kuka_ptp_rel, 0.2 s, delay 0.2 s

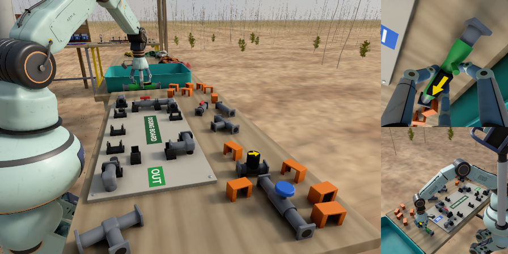R joints -44 43 77 -7 53 -27, 410 424 878, 0 1 -100, 25 97 1, 40, tips 0 -20 148, 27 17 147, -26 18 147. Torso joints 251. Base. Camera 67 -740 1197, 44 79 -43, 87 -49 -1

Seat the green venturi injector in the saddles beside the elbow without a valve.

PTP_REL {A1 3.61, A2 -6.13, A3 7.17, A4 1.33, A5 -1.66, A6 4.11}
GRIP(25.5)
